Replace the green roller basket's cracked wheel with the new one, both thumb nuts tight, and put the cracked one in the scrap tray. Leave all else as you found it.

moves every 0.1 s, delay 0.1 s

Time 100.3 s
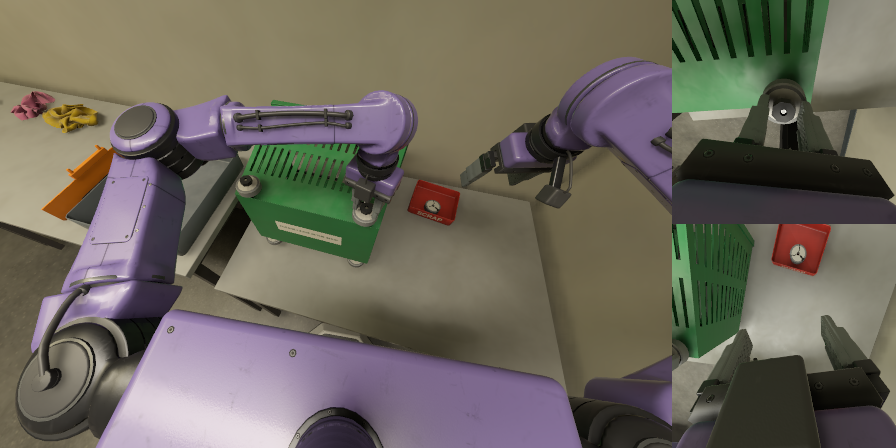C559 R580590329499595532600500503090e630569251 L518606321500600500590500457037e434558319 E509560

L500500499500435499500
L500500500500435499500e500473492
L500499500500435500500
L500499500499435500500e503474490
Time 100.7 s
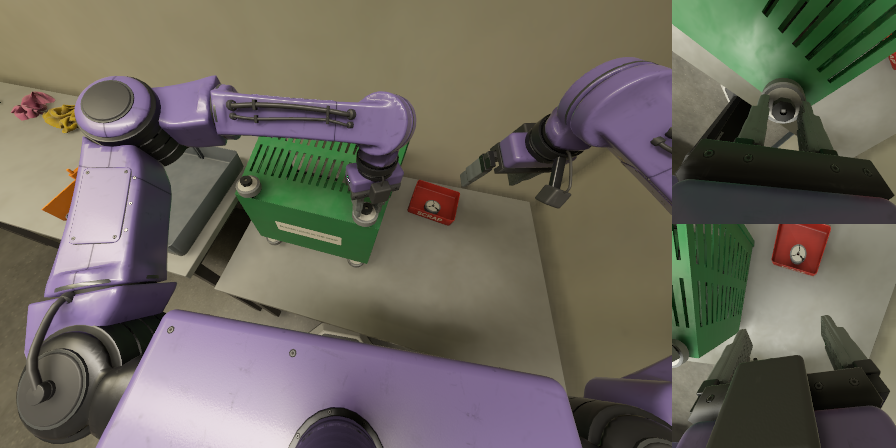C559 R580590329499595532600500503090e630569251 L518606321500600500594499535037e434549317 E509560

L500499500500435500500
L500500500500434500500e503474488
L499500500500435500500
L499500500500435500500e506475487
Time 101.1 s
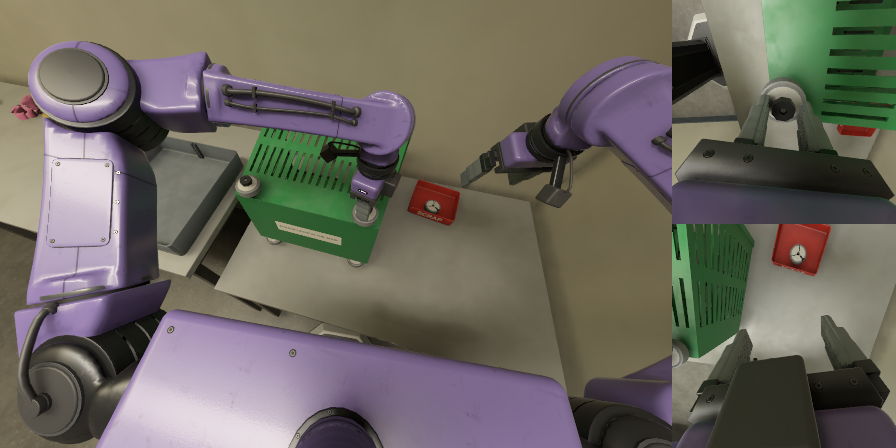C559 R580590329499595532600500503090e630569251 L518606321500600500540500592037e435539313 E509560

L499499500500435500500
L500499500500435500500e509474483
L500499500500435500500
L500500500500435500500e512475480
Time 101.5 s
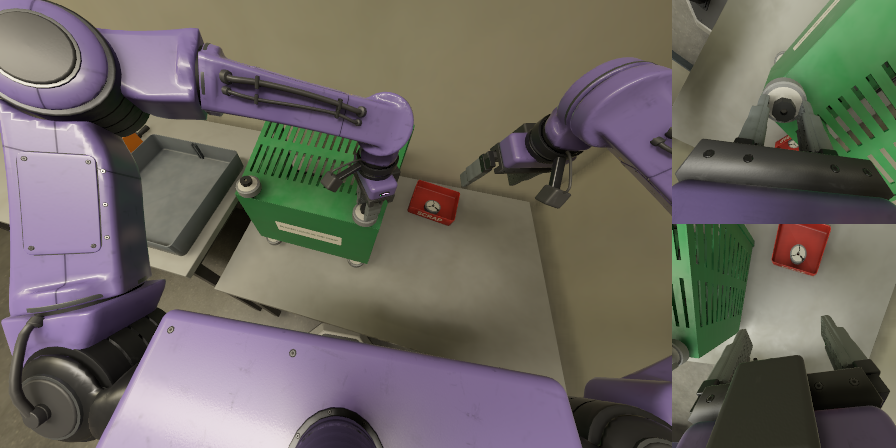C559 R580590329499595532600500503090e630569251 L518606321500600500462500593037e438529307 E509560

L500500500500434500500
L500500499500435499500e514477478
L500499500500435499500
L500499499500435500500e516480476
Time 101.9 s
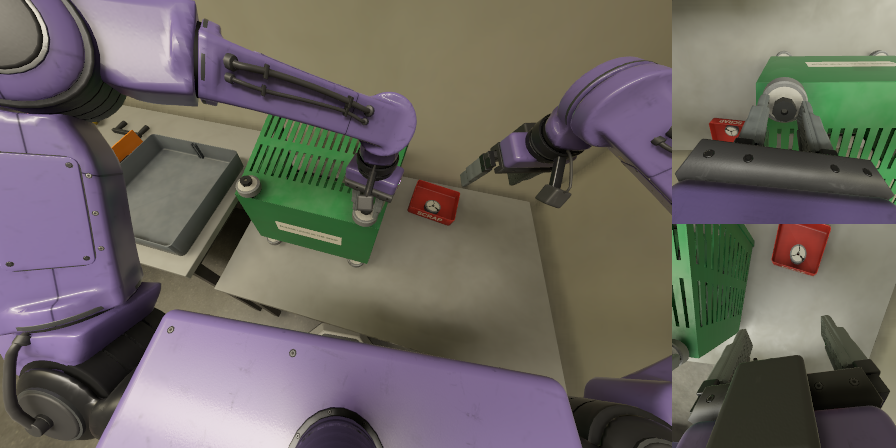C559 R580590329499595532600500503090e630569251 L518606321500600500407500537037e443520300 E509560

L500500500500435500500
L500500500500435500500
L500500500500435500500e521483473
L500499500500435500500
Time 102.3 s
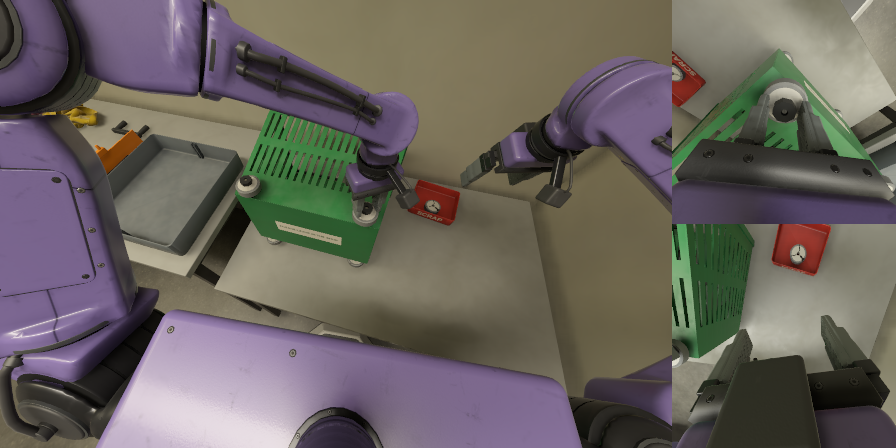C559 R580590329499595532600500503090e630569251 L518606321500600500409500459037e450513291 E509560

L499499500500435500500
L499500500500435500500e523491472
L500500500500435500500
L500500500500435500500
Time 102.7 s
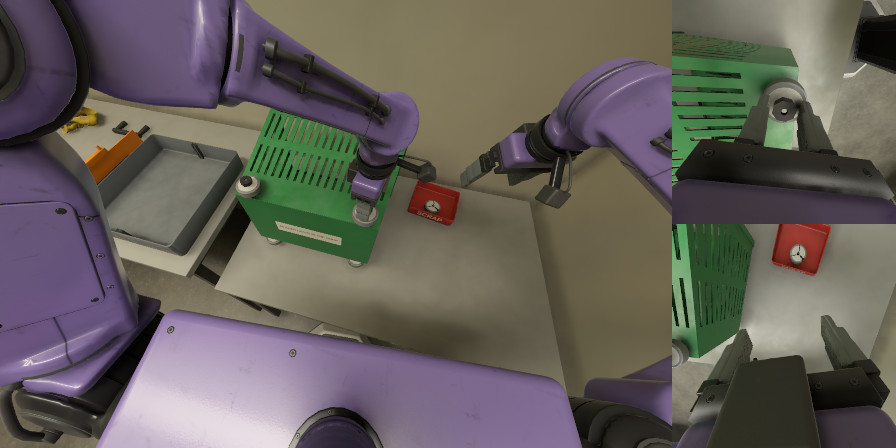C559 R580590329499595532600500503090e630569251 L518606321500600500466500406037e458508280 E509560

L500500500500438500500
L500500500500457500500
L500500500500479500500
hold
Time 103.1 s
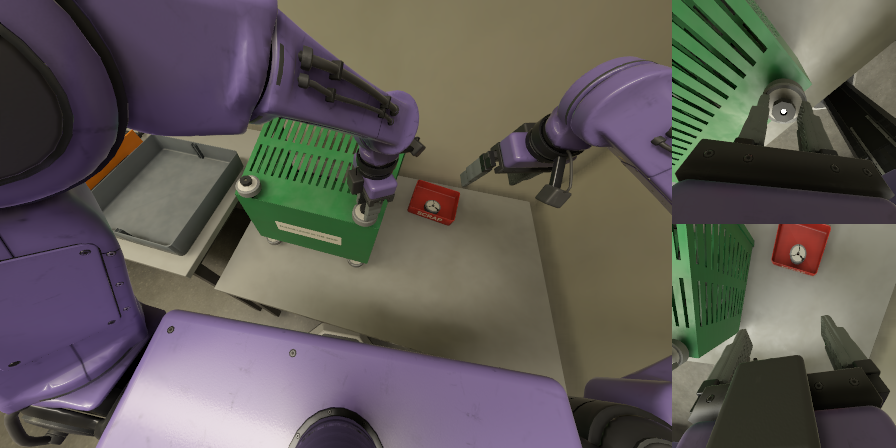C559 R580590329499595532600500503090e630569252 L518606321500600500532500405037e466507271 E509560

L499500500500500500463
L499500500
hold
hold
hold
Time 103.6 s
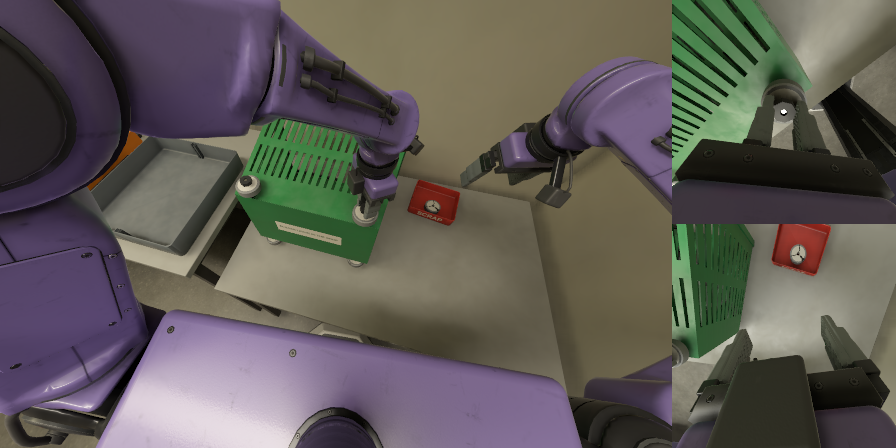C559 R580590329499595532600500503090e630569251 L518606321500600500533500406026e467507271 E509560

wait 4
L499500499
hold
hold
L499500499500523500500e488500511
L499500499500546500500
L499500500500563500500
